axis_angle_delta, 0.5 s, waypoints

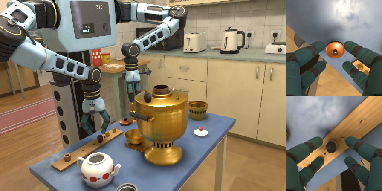R 254 -155 78, 0 -1 -100, -65 -76 0, 33, tips 19 -25 131, 19 25 131, -19 25 131, -19 -25 131. L 232 97 132, 0 0 -100, 77 -64 0, 28, tips 19 22 131, 19 -22 131, -19 -22 131, -19 22 131. Base. Camera 910 -620 476, -62 72 -33, 77 64 -6

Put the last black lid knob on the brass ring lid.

right position: 0.7 0.2 -4.2; rotation: 0.63 0.05 0.77 0.8; index: 0.0 0.0 0.0; middle: 0.0 0.0 0.0; ring: 0.0 0.1 0.0
left position: 0.0 0.0 0.0; gripper: 2.7; thumb: 0.0 0.0 0.0; index: 0.0 0.0 0.0; middle: 0.0 0.0 0.0; ring: 0.0 0.0 0.0
base: 0.0 0.0 0.0
